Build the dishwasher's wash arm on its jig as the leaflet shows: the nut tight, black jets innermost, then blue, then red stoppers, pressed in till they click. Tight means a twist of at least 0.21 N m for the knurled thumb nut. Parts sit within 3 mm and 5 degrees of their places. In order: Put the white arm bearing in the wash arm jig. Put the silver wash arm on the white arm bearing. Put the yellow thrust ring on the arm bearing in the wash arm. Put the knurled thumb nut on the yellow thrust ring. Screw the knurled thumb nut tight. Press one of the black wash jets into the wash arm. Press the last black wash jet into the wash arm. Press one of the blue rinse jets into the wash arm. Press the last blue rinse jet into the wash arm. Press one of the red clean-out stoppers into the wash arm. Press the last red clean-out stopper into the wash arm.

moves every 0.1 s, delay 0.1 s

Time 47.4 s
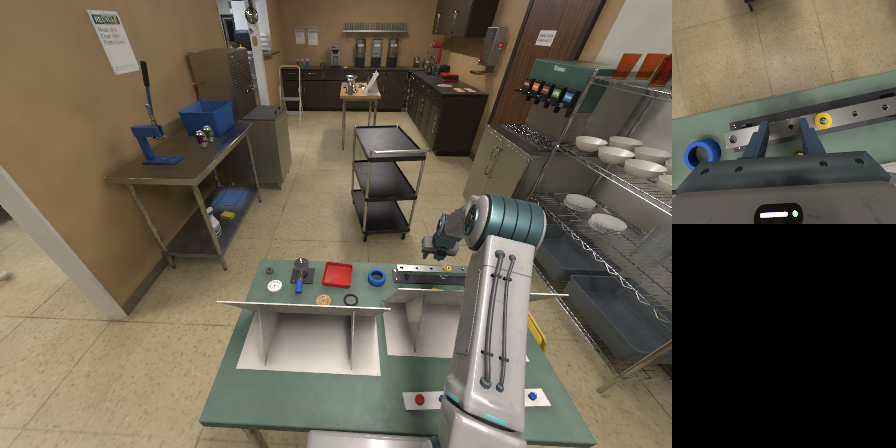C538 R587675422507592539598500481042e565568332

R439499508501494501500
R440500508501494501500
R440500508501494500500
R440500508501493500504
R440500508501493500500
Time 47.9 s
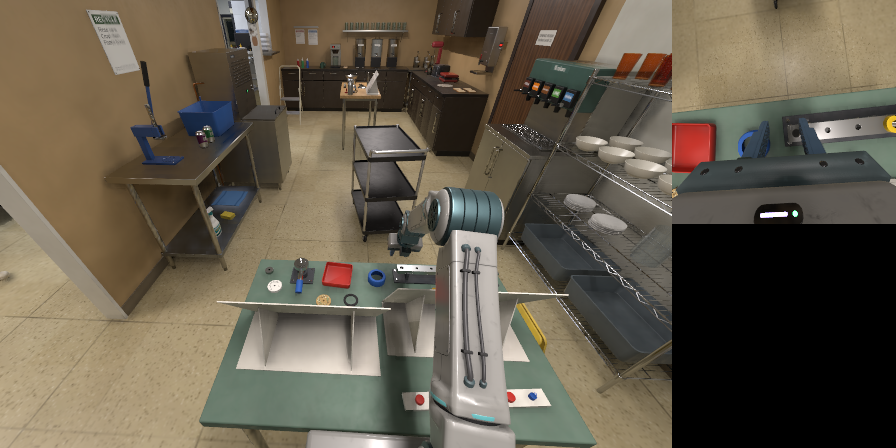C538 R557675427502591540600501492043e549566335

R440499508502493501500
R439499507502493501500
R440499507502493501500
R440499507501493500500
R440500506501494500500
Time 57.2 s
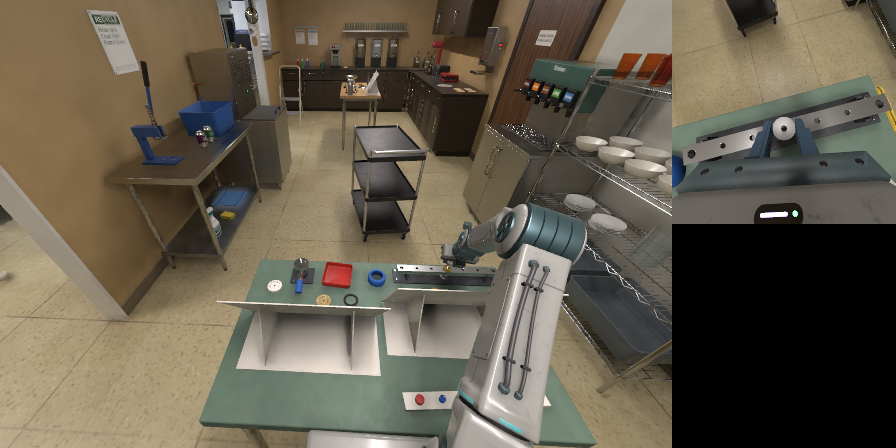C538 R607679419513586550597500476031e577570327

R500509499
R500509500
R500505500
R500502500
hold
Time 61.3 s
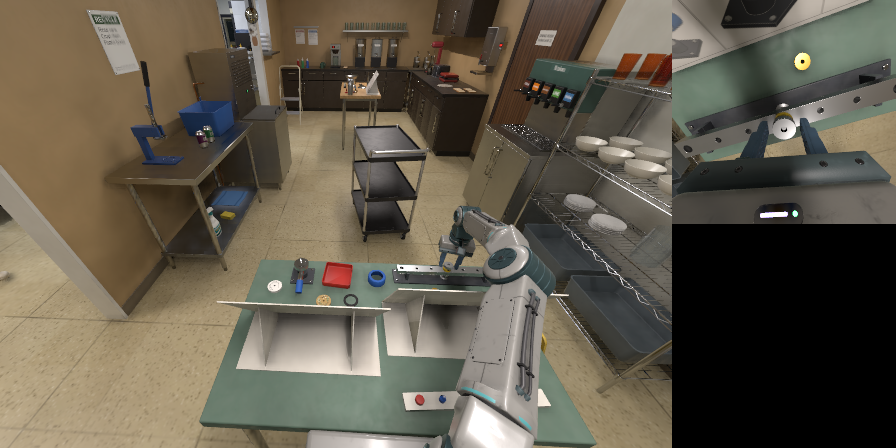C538 R607684417500600500404500526045e588601335

R500499500500499500500
hold
R500500500500500500460
R500500500500500500460
R500500500500500500469
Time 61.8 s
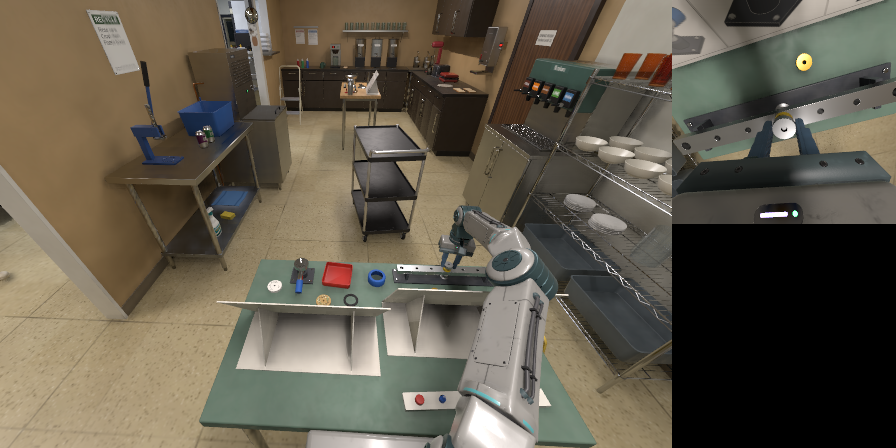C538 R607684418500600500403500525031e589602335

hold
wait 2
R500500500500514500500
R500500500500528500500
R500500500500543500500
R500500500499551501500
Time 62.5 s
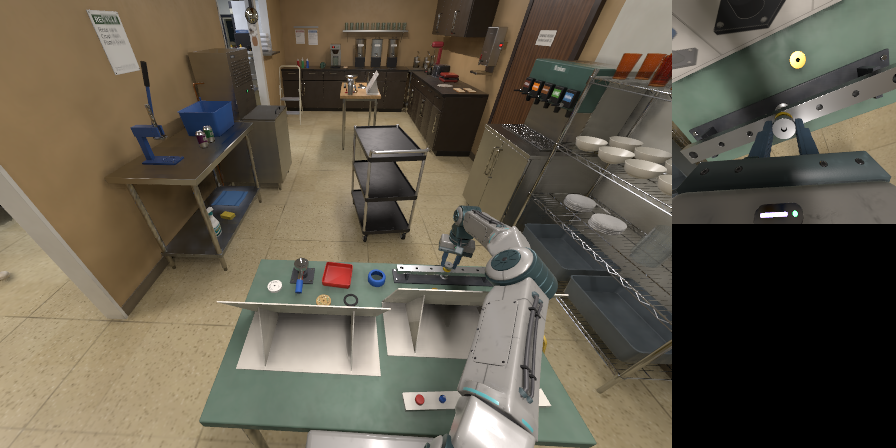C538 R607684418500600500409500542031e589602335

R500501500499556501500
R500501500499557501500
R500501500499558500500
R500501500499558500500e496497501
R500501500499557500500
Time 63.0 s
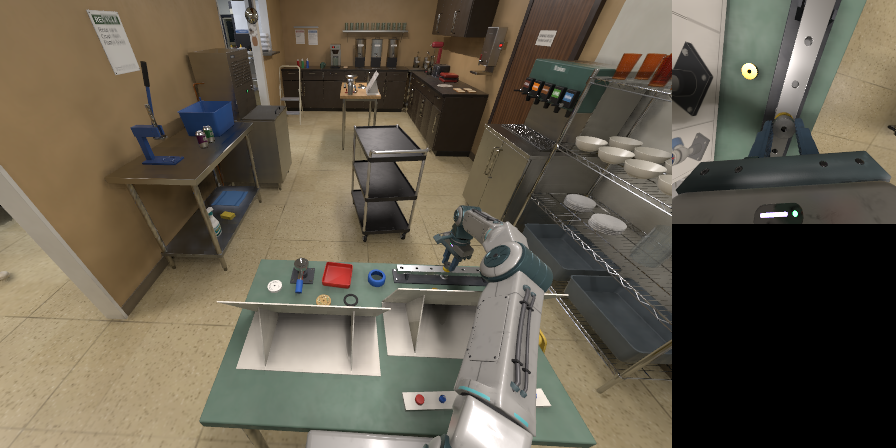C538 R607684418500600500481500598031e586599336

R500501500499557501500
R500501500499558501500
R500501500499558501500
R500501500499557501500
R500501500499557501500
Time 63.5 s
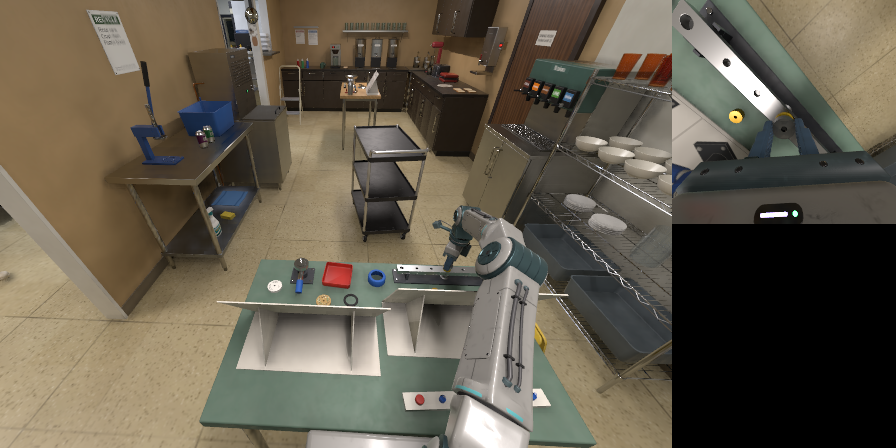C538 R607684418500600501572499569031e583597338

R500501500499558501500
R500501500499558501500
R500501500499557501500
R500502500499557501500
R500502500500557502500
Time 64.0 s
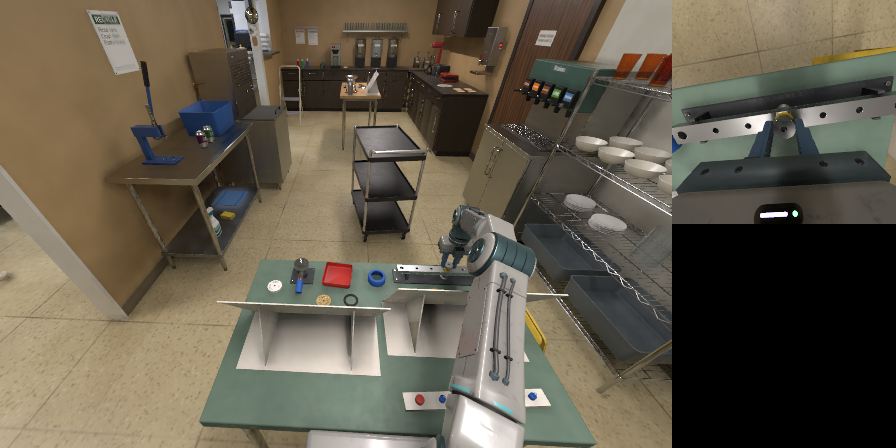C538 R607684418501600500597499477031e578596340

R500502500500558501500
R500502500500558501500e496499502
R500502500500557501500
R500502500499557501500
R500502500499557501500
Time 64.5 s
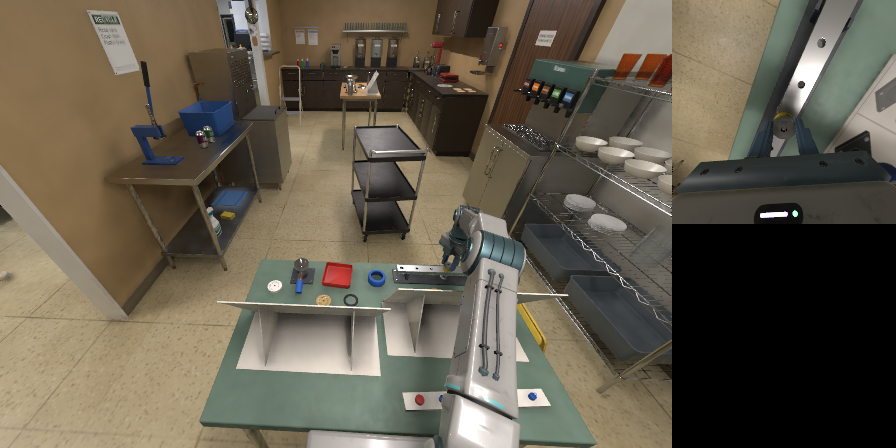C538 R607684418501600500533500406031e575595341

R500502500500558501500
R500502500500558501500
R500502500499558501500
R500502500499557501500
R500502500499557501500
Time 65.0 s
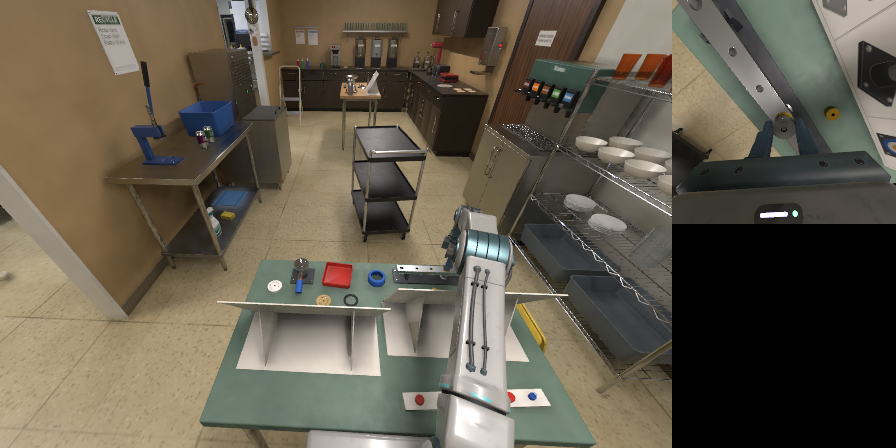C538 R607684418500600500438501421031e570595343

R500503500499557501500
R500503500499558501500
R500503500499556501500
R500503500499546501500
R500503500499534501500
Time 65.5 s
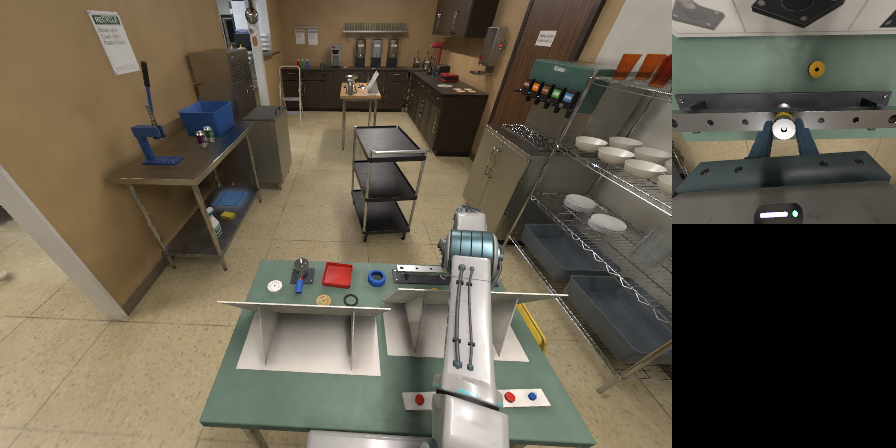C538 R607684418500600500400500509031e566596345

R500503500500519500500
hold
hold
hold
R500502500500500501515
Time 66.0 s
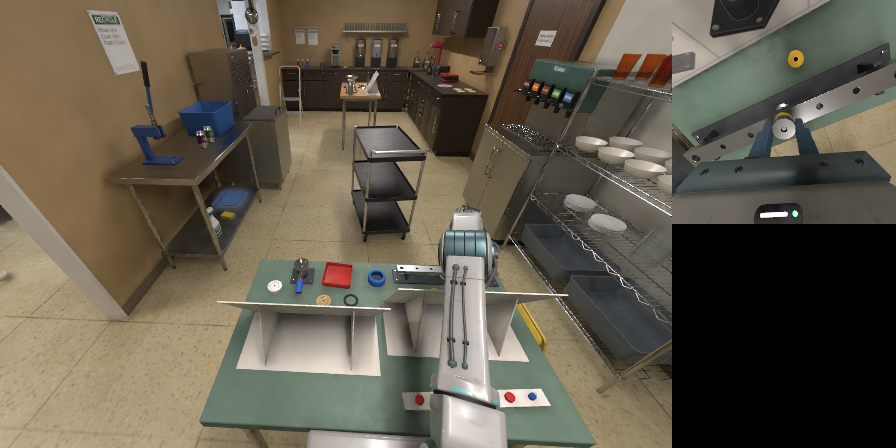C538 R607684418501600500408500540030e564596346

R500502500500500501512
R500501500500499500500
hold
R500500500500487500500
R500500500500467500500
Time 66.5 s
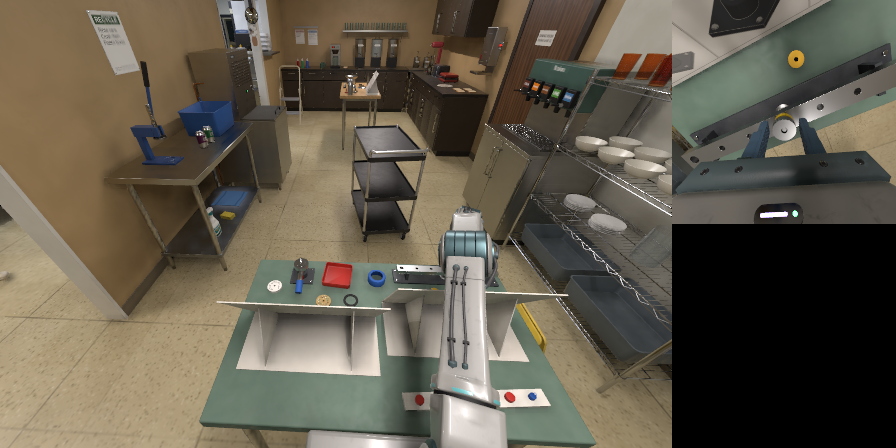C538 R607685418500600500408500539042e564597346

R501500499500450499500
R500499499501443499500
R500499500501442500500
R500500501501442500500
R501500500500442499500e512500495
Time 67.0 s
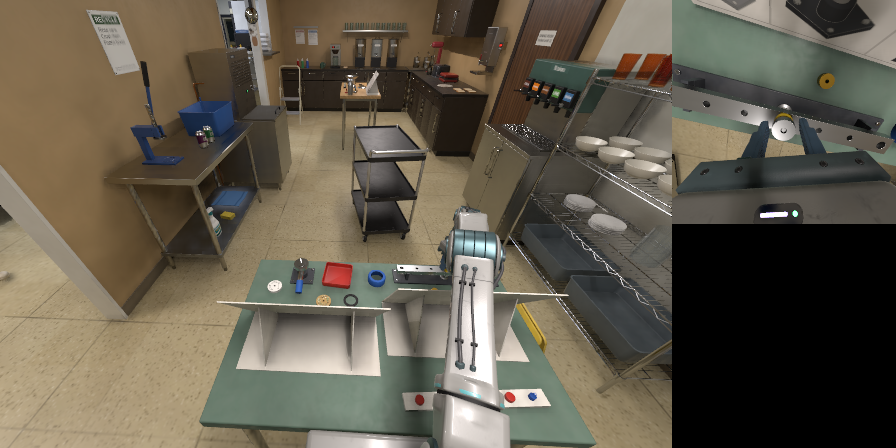C538 R607684418500600500407500462042e568596344

R499500500500441499500
R500499500500442500500
R500500500501442500500
R500500500501442500500
R500500499501442499500
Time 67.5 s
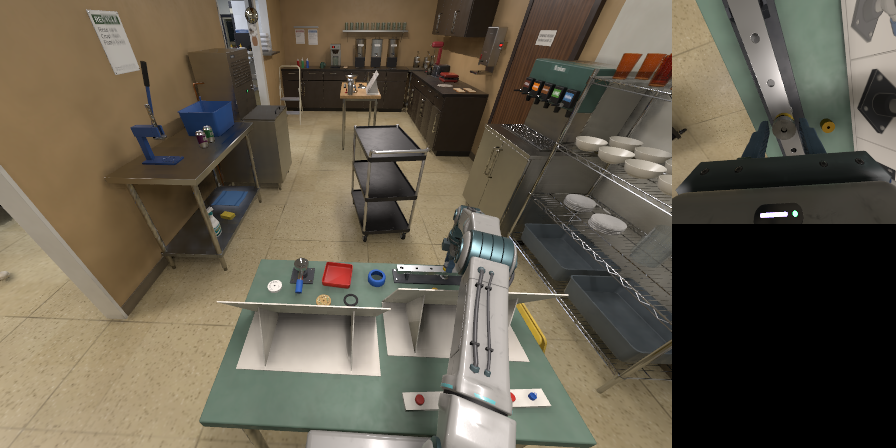C538 R607684418500600500483500401042e573595342

R500499500500442499500
R500500500500442499500
R500500500500442500500
R500500500501442500500
R500499500501442500500
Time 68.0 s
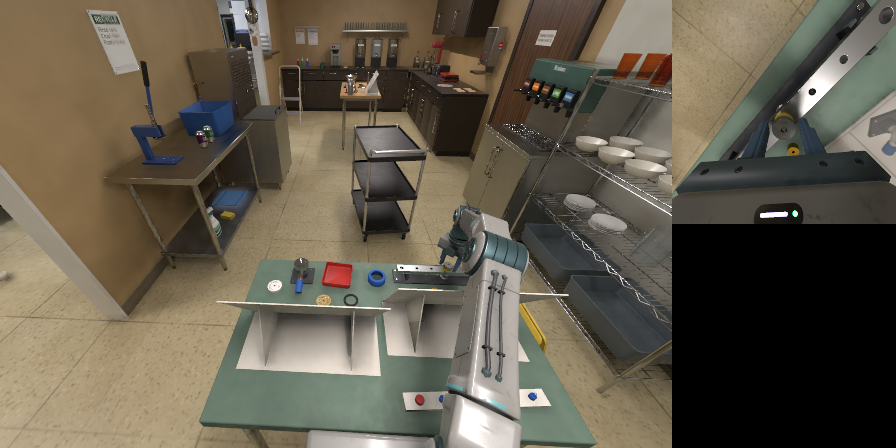C538 R607684418500600500575500433042e577596340

R500500500501442499500
R500500500500442499500
R500500500500442499500
R500499500500442500500
R500499500501442500500
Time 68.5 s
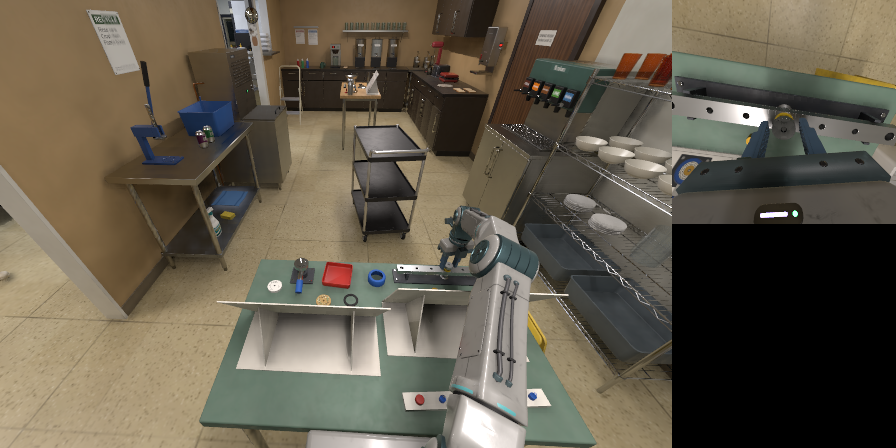C538 R607684418500600500596500528042e580597339

R500500500501442499500e511504495
R499500500501442499500
R500500499501443499500
R500500500501443500500
R500500500500442499500
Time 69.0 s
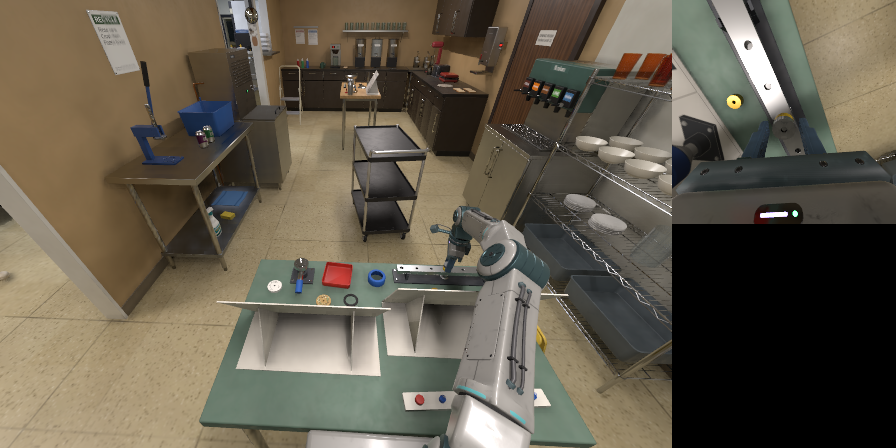C538 R607684418500600500528500596042e585599337

R500500500500442499500
R500500500501442499500
R500500500501442500500
R501500500501448500500
R500500500500460500500
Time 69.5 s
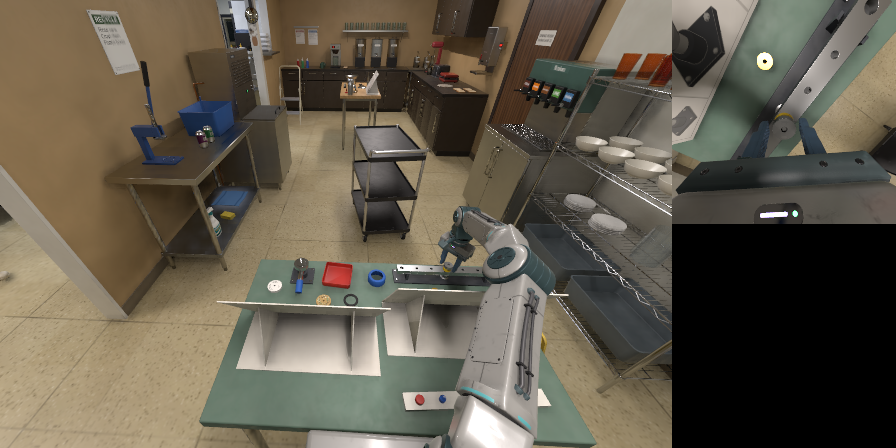C538 R607685418500600500434500575042e588601335

R500499500500474500500
R500499500500486500500
R500500500500494500500
R500501500500498500500
R500500500
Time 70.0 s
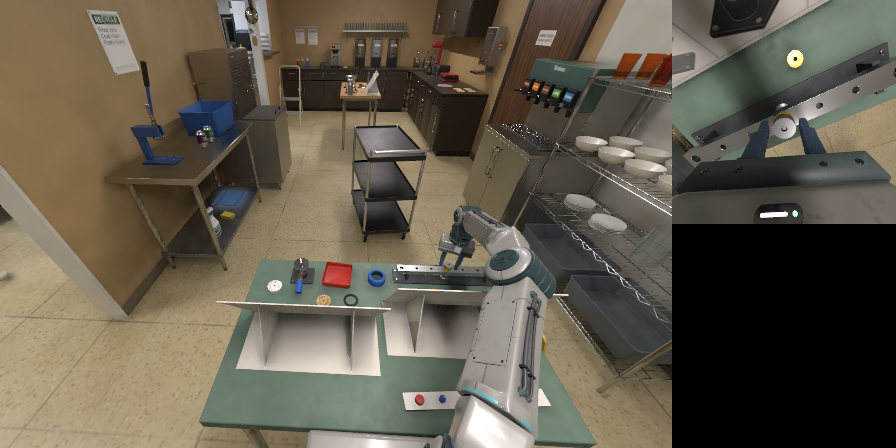C538 R607684418500600500408500540042e588602335

hold
R500500499500500500460
R500500500500500500460
R500500500500500500468
hold
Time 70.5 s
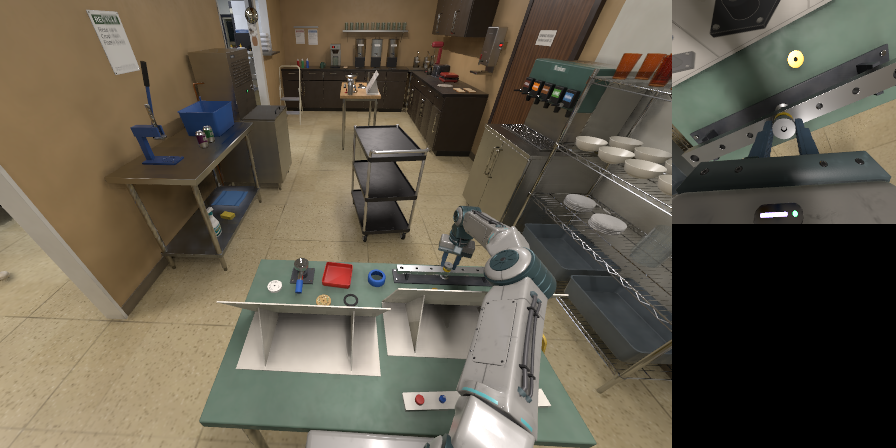C538 R607684418500600500408500539031e588602335

R500500500500507500500
R500500500500520500500
R500500500500534500500
R500500500500546500500
R500500500499554500500e497498500
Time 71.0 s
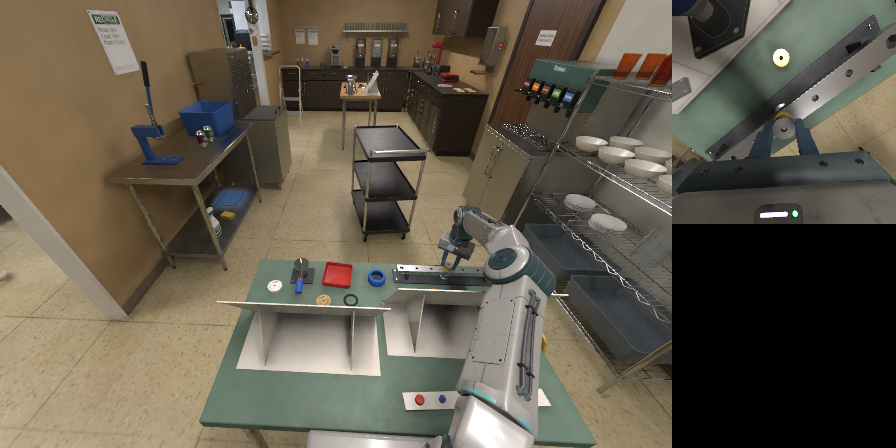C538 R607684418500600500426500567030e588601335

R500500500499557501500
R500500500499557501500
R500501500499557501500
R500501500499557501500
R500501500499557501500
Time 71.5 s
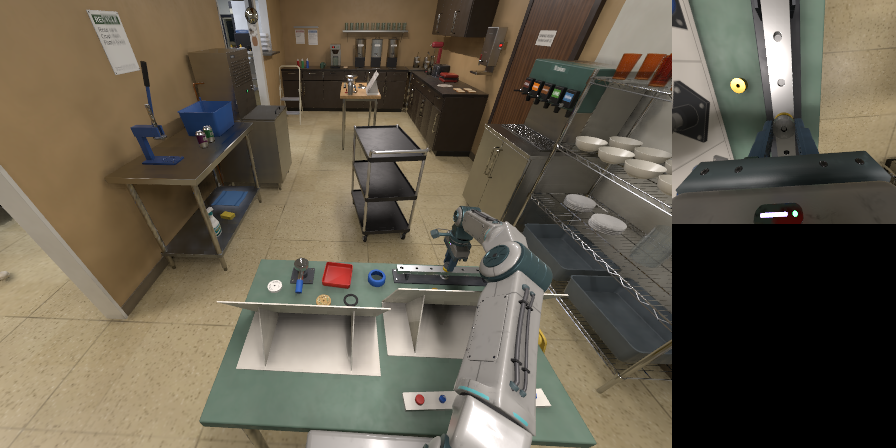C538 R607684418500600500515500599030e586600336

R500501500499556501500
R500501500499556501500
R500501500499557501500
R500501500499557501500
R500501500499557501500
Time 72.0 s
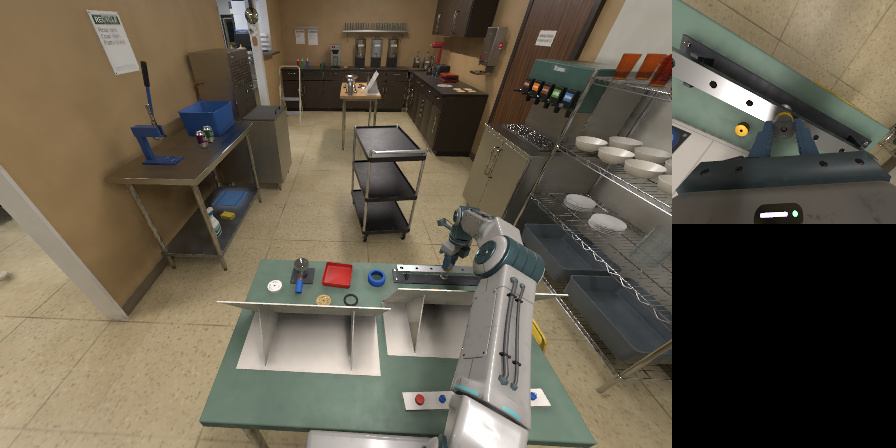C538 R607684418501600501591499542030e582597338

R500501500499557501500
R500501500499557501500
R500501500499557502500
R500501500499557502500
R500501500500556501500e496500503
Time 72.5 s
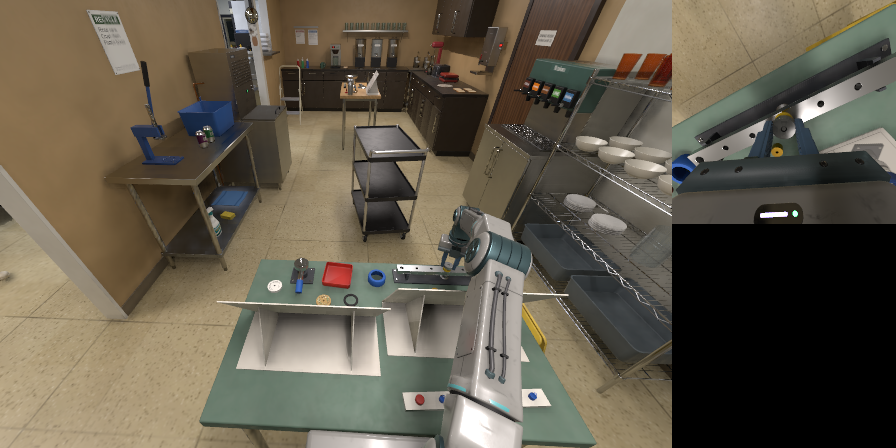C538 R607684418501600500585499448030e577596340

R500502500500556501500
R500502500500557501500
R500502500500557501500
R500502500500557501500
R500502500499557501500
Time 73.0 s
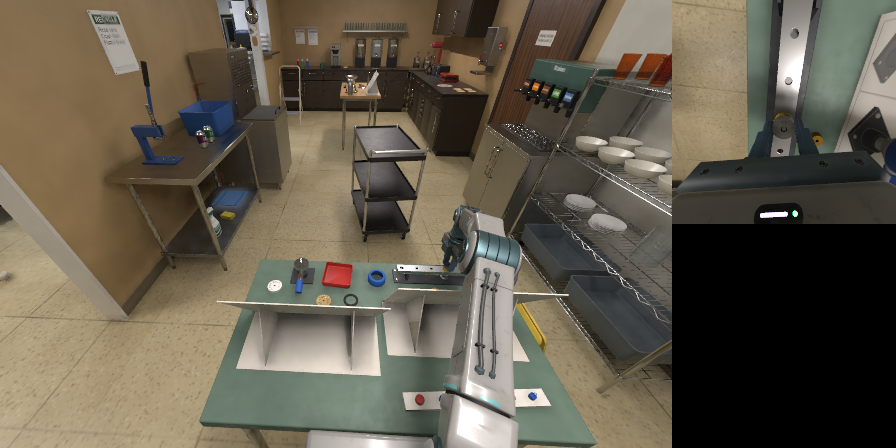C538 R607684418500600500504500400030e574595342

R500502500499557501500
R500502500499557501500
R500502499499557501500
R500502499499556501500
R500502499499556501500
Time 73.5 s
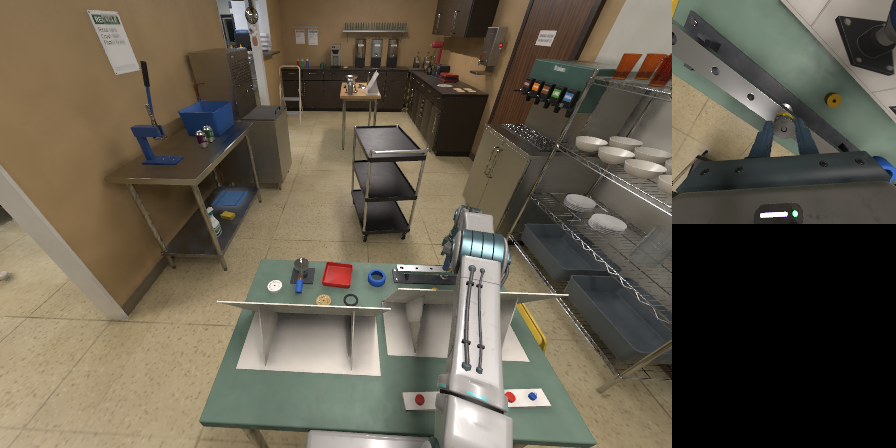C538 R607684418500600501418501442030e569595344

R500502499499557501500
R500503499499557501500
R500503499499549501500
R500503499499536501500
R500503498499525501500e492506505
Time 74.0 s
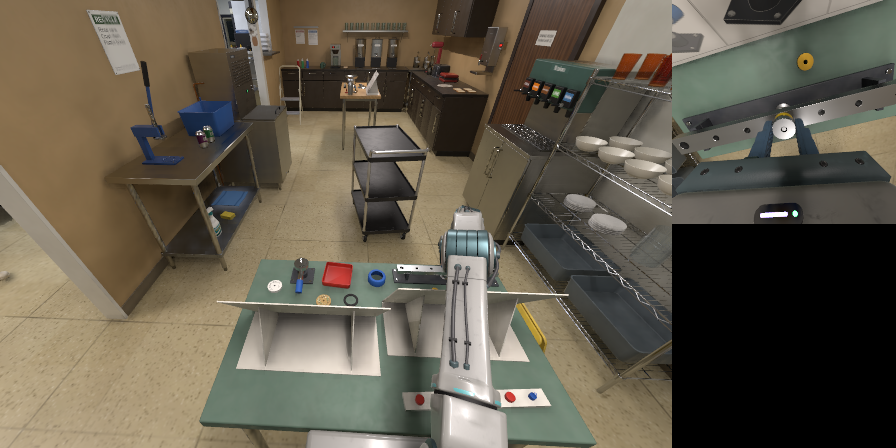C538 R607684418501600501404501529030e565596346

R500503499499515501500e489508505
hold
hold
hold
R500503499500500500515
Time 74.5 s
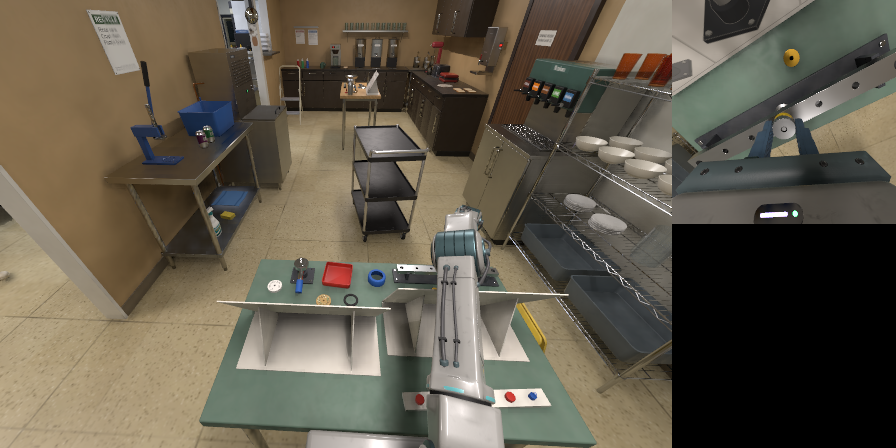C538 R607684418501600500411500546030e561597347

R500503499500500500512
hold
hold
R500499500500493500500
R500499500500473500500
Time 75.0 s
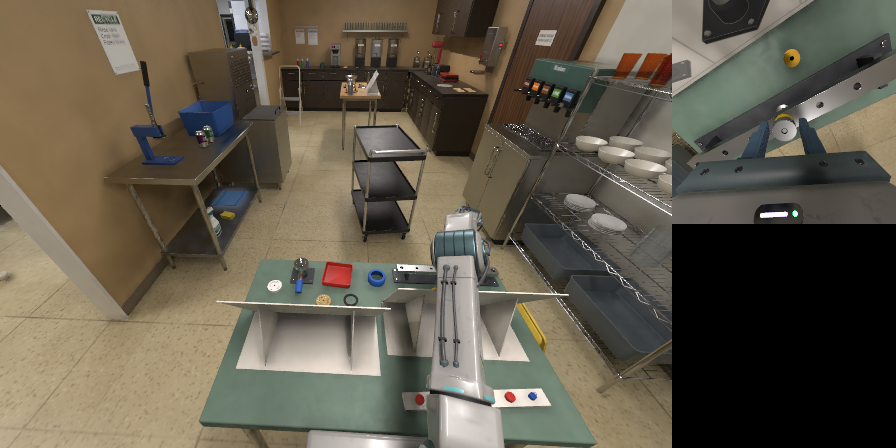C538 R607685418501600500411500546042e561597347

R500499500500454500500
R500500500500444500500
R500500500500442500500
R500500500501442500500
R500499500501442500500
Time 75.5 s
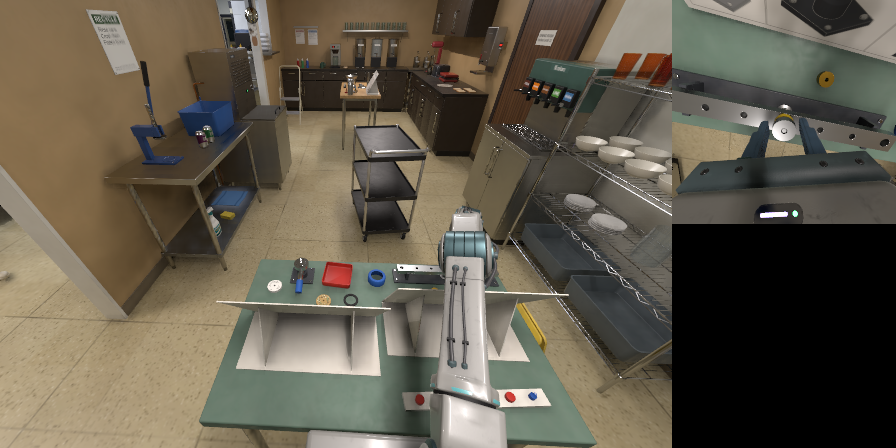C538 R607685418500600500406500466042e564597346

R500499500501442499500
R500500500501442499500
R500500500500442499500
R501500499500442500500
R500500500500442500500
